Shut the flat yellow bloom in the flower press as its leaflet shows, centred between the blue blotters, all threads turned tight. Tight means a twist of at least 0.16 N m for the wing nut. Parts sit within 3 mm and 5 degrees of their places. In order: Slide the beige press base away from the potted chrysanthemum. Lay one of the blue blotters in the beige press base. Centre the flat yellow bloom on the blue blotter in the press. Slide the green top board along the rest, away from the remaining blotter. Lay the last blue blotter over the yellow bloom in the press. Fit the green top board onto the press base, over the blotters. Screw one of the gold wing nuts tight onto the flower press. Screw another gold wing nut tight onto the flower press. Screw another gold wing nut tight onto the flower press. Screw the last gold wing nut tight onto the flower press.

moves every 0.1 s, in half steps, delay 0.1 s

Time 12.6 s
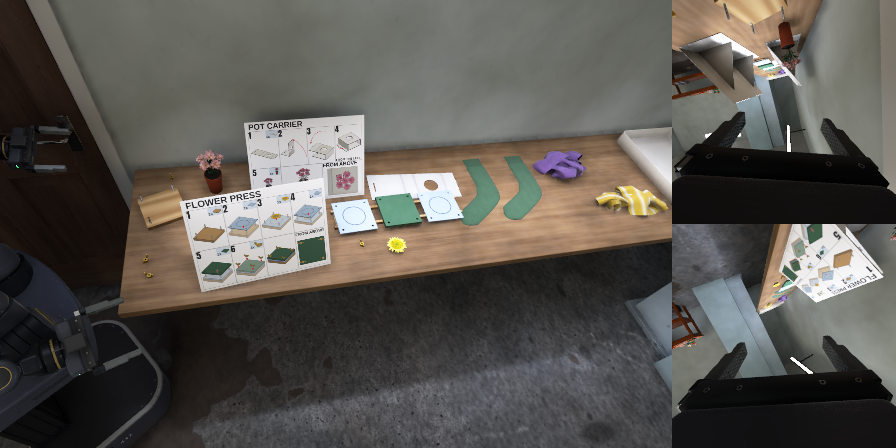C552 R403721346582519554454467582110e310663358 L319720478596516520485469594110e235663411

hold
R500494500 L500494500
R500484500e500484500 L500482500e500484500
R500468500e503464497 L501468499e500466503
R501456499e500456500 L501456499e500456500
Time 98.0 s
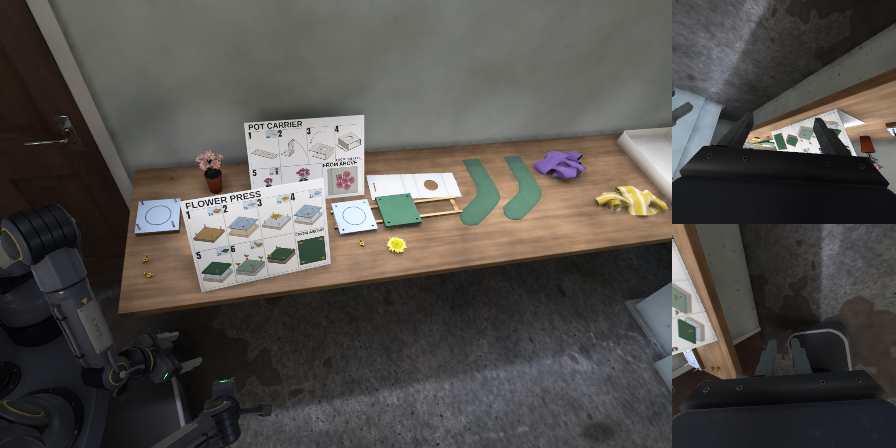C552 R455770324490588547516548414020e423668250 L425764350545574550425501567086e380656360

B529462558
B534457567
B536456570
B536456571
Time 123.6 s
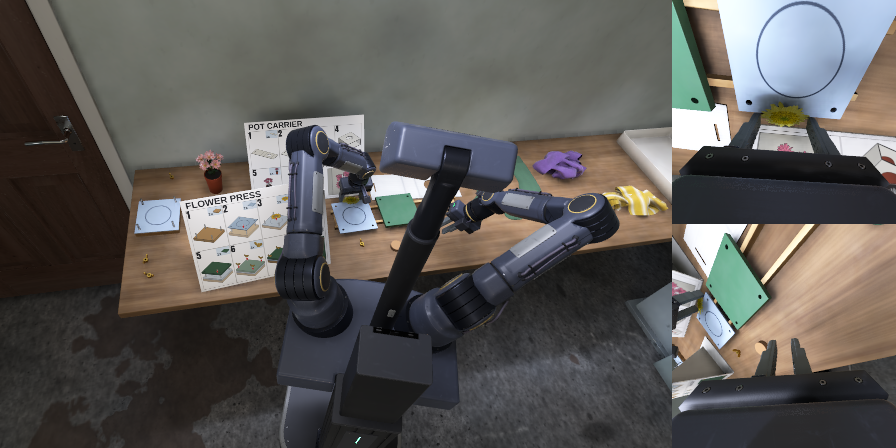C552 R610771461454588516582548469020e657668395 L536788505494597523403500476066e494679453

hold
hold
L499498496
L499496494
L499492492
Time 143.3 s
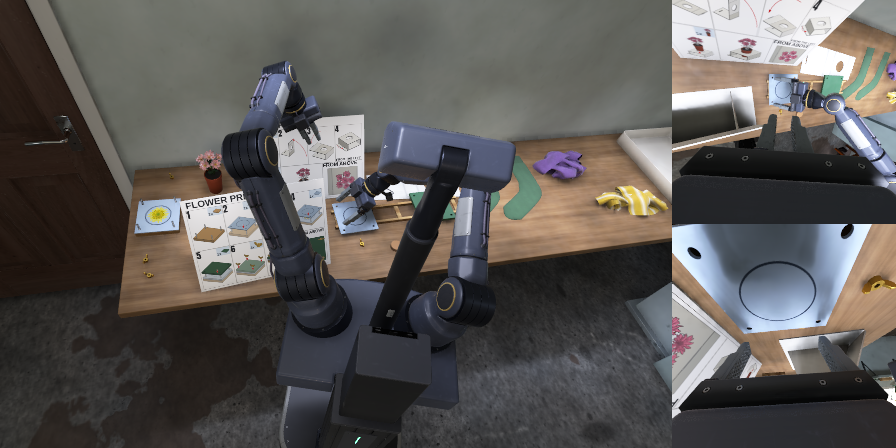C552 R524779480437577486521500402098e607687443 L499702485541591508589458518020e467641402

R468504491
R485502495
hold
hold
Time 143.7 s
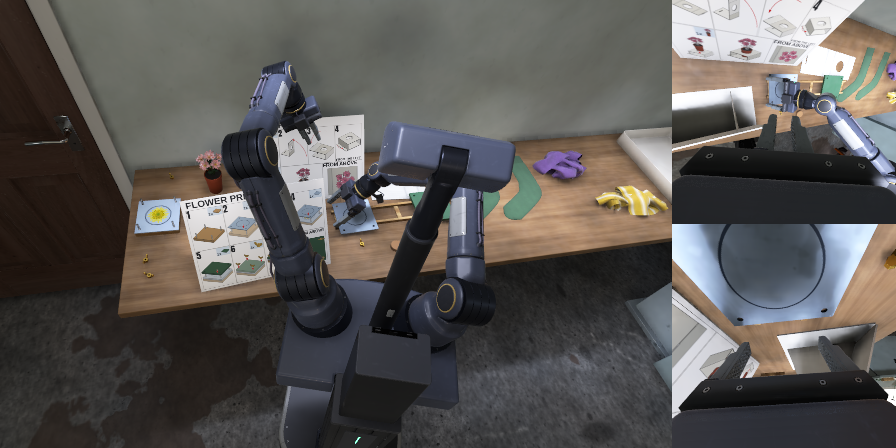C552 R518780479437577486521500402098e601688444 L499702485541591508589458518020e467641402

hold
hold
R502508498
R502518498
R504526499
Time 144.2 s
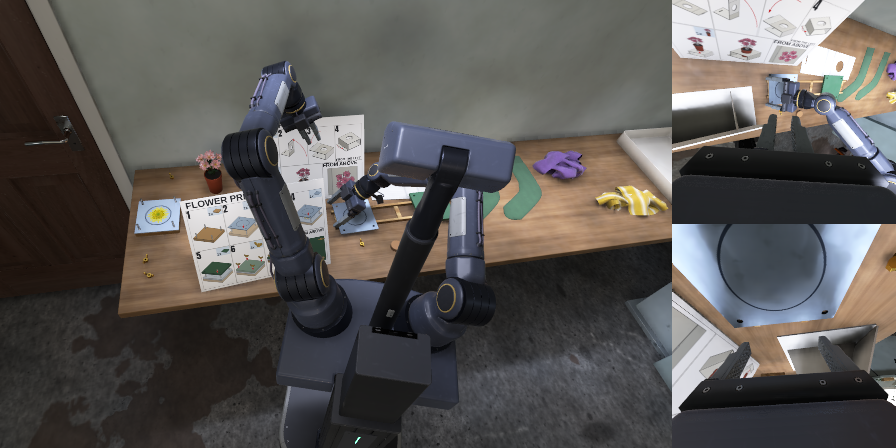C552 R518781479437577486521500402098e601688444 L499702485541591508589458518020e467641402

R506528499
R512520500500498502500
R523508502
R535500504500500500500
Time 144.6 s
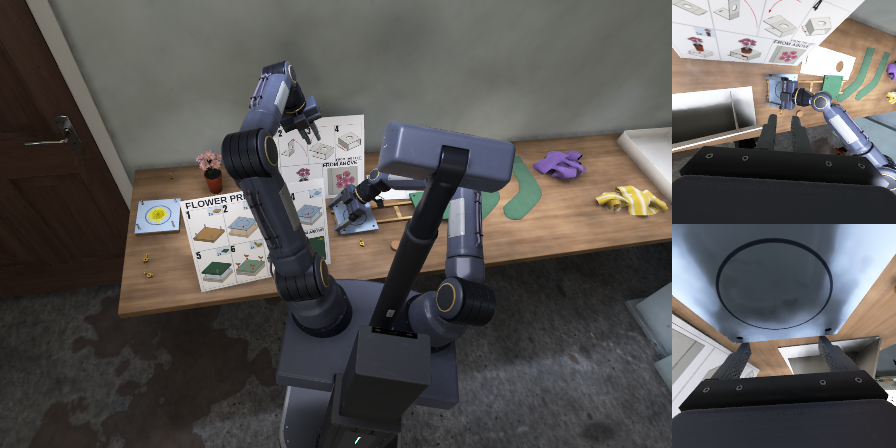C552 R520786479437576486522500402098e602693445 L499702485541591508589458518020e467641402

R544500507
R550500509
R555500511
R555500511
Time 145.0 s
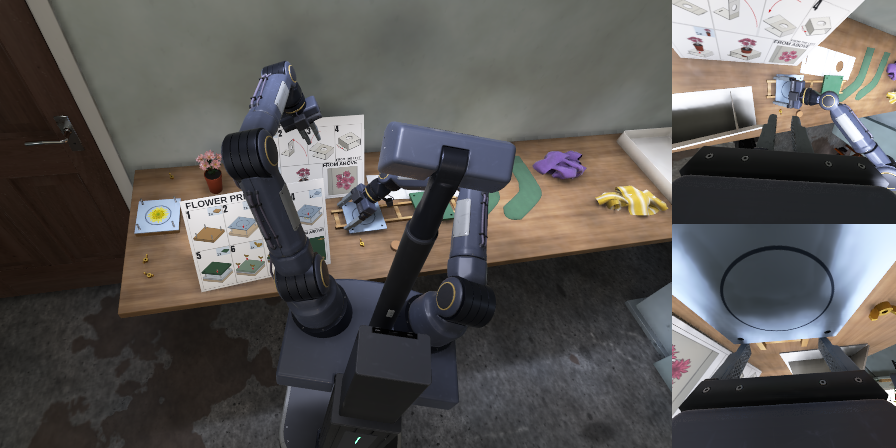C552 R530786481437576486521500402098e607693445 L499702485541591508589458518020e467641402

R552500509
R552500509
R554500509
R555500511e533510494
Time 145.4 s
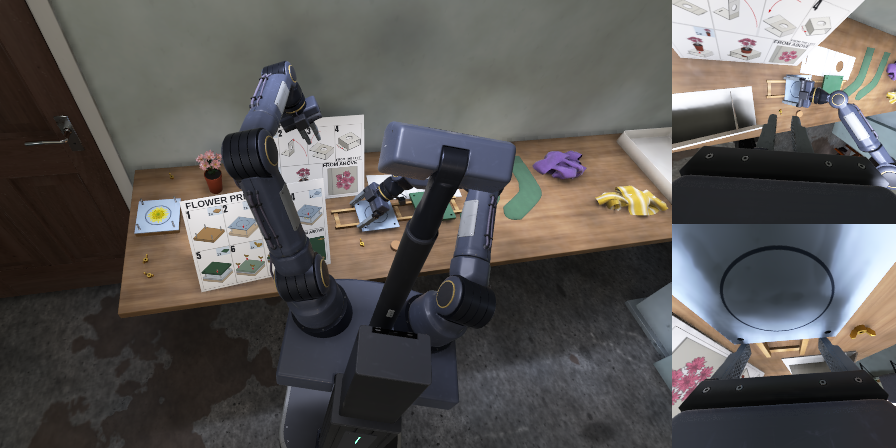C552 R541787484437576486521500402098e614693443 L499702485541591508589458518020e467641402

R552500509
R542500507
R529498505
R514498502
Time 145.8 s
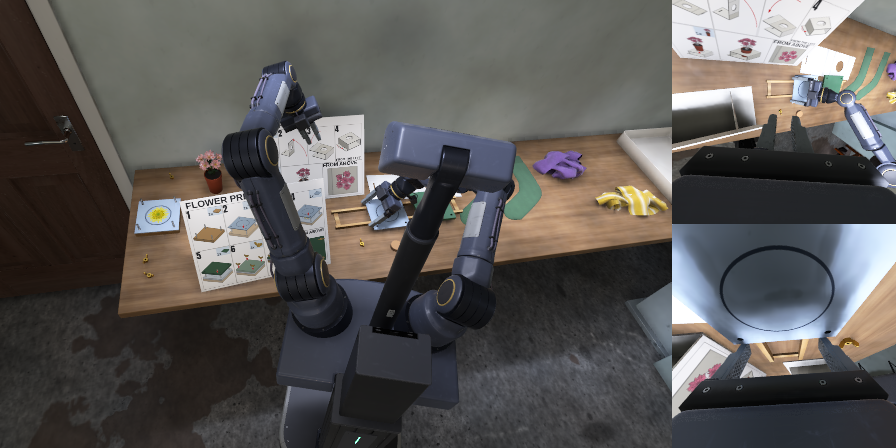C552 R551787486437576486521500402098e621694442 L499702485541591508589458518020e467641402

hold
hold
R498492498 L512508498
R498484498 L526518499
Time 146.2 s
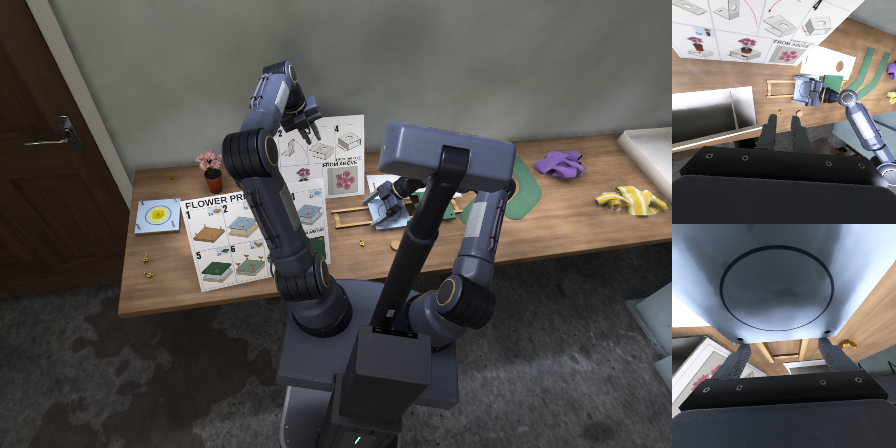C552 R552786486437576486521500402098e622694441 L499702485541591508589458518020e467641402

R498472498502496500500 L551524499
R500464502506492499460 L575524499
R510464510514484500460 L593514498
R524466518522474500460 L603510498
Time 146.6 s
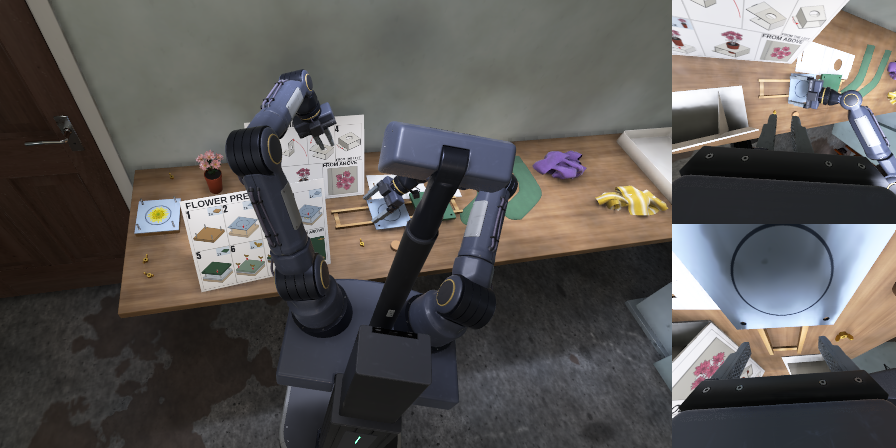C552 R552780487438577486526503403098e621690440 L512707485541591508589458518020e468641404

R539472528528464499500 L597522499
R547476534532456498460 L591544500
R549482534532454498460 L573566501
R550484532534454498462 L559586498500498500500
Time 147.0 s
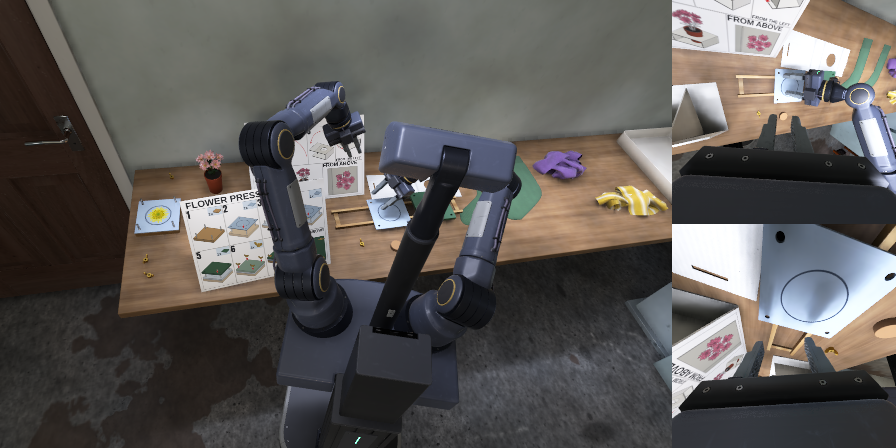C552 R561775494443581486552523418058e623689439 L533714485541591508589458518020e474642411

R552486529532454498500 L546596498
R555488527532454498500 L538604499
R558492520532454498500 L533606500
R561496514532452496500 L528606499
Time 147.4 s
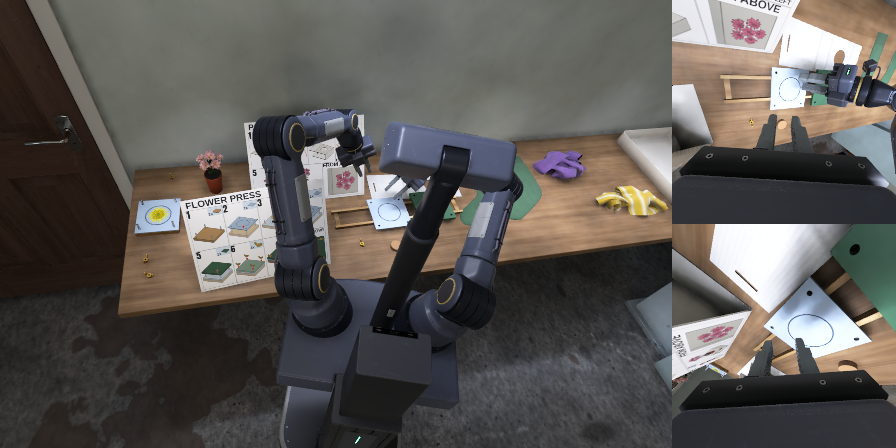C552 R572772500448585487576539448025e625691439 L543736486541591508589458519020e479646421

R561502501530450497500 L524606498
R557508492530450497500 L522606498
R555514478528452497500e539502481 L522606498
R546516472526454497500e541500477 L520598498
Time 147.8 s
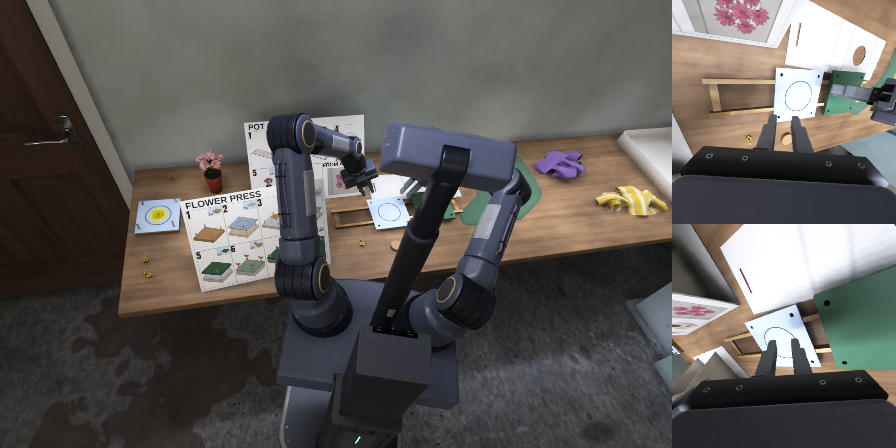C552 R586773500455589489589544489020e631692437 L548760486541591508589458518020e485654433

R534514474522462498500 L516580497500498500500
R521510478514474498500 L510554498
R512504486508486499500 L504528499
R505500493504494499500 L500510500
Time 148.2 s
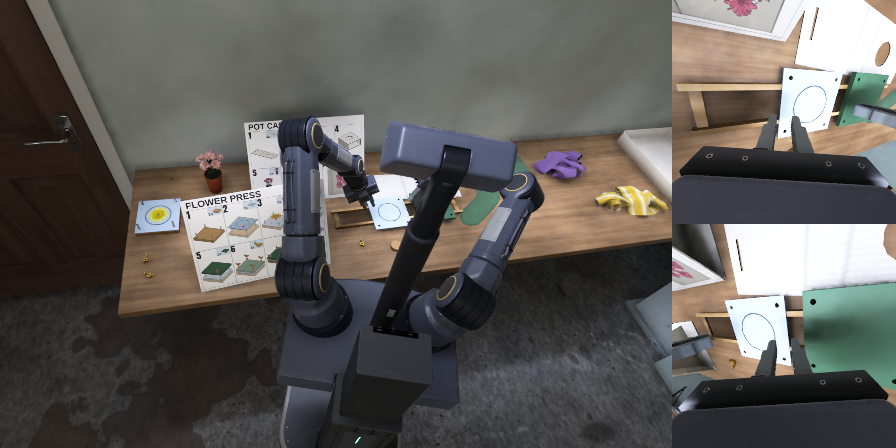C552 R592777495459591491589542518020e638691433 L552776486541591508589458519020e490664443

hold
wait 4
R498498498
hold
hold
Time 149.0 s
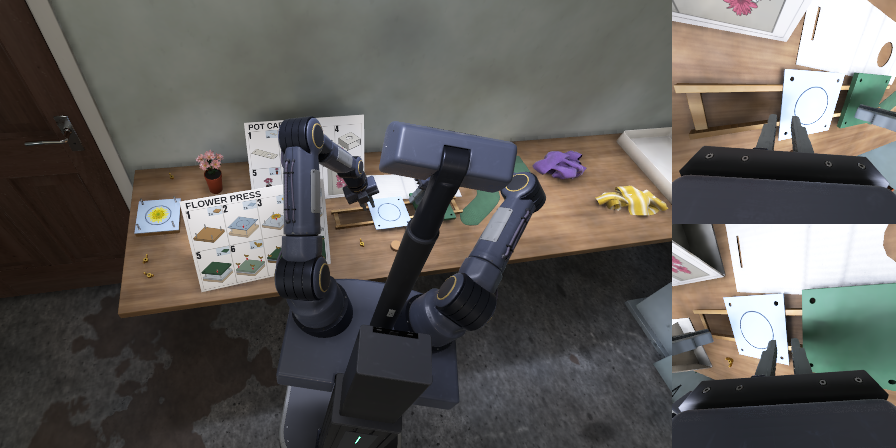C552 R593777495459591491589542520020e639691432 L552777486541591508589458519020e490665444

hold
R493512495 L504510497502500498500
R488524492 L510524498
R484532491500502500500 L514534502
R483536493 L517538503
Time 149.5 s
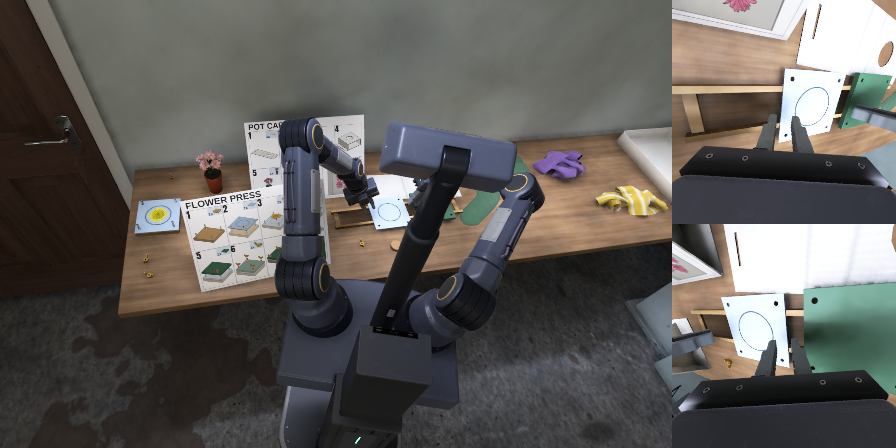C552 R591779494459591491589542520020e638692433 L553779486542590509588457519020e490667445

R483534493 L516534501
R485526495 L512526500
R487516494 L510514500
R489506496500500500497 L510506500500500500497
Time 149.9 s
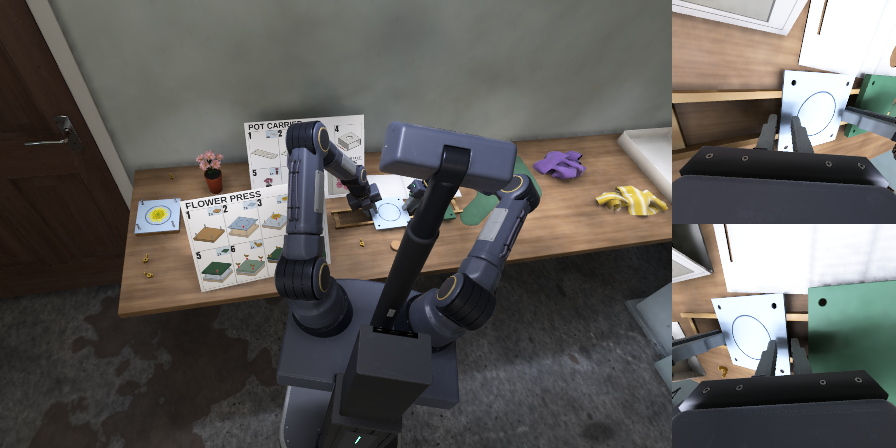C552 R588787494459591491589542519020e637695435 L556787487542590509588457519020e494672449

R491500495 L508502501
R493500497 L506500499
hold
R491498497498500502497
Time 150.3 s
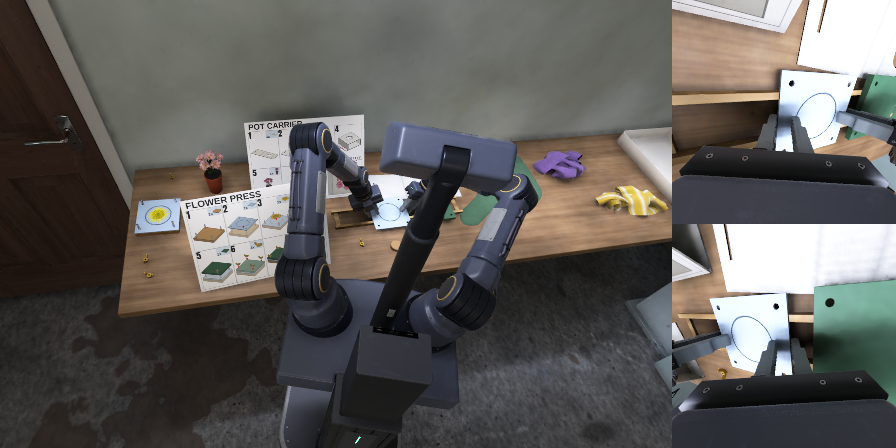C552 R587788493459591492589542519018e636695435 L558788487541591509589458519019e496673450

L506496499502500498497
hold
R491498495500500500500 L506496499502502498497
hold
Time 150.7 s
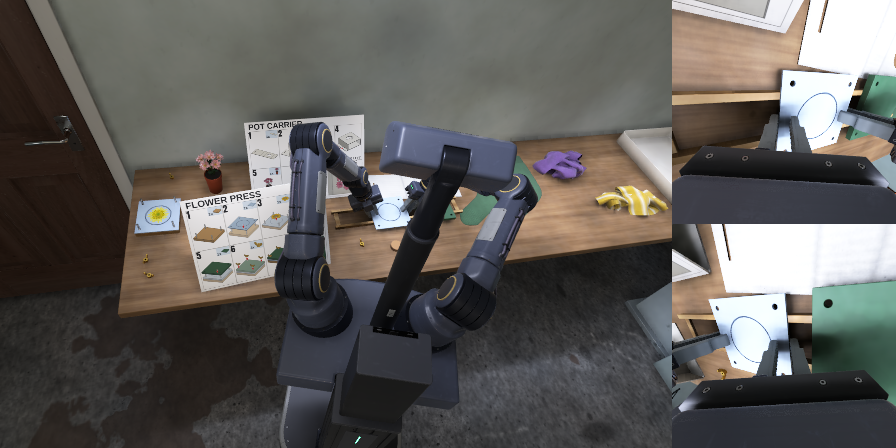C552 R587788493459591491589542519017e636695435 L557788487541591509589458519017e496673450

hold
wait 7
R491492495 L508492499
R491484495 L508484499
R491472495 L506472497
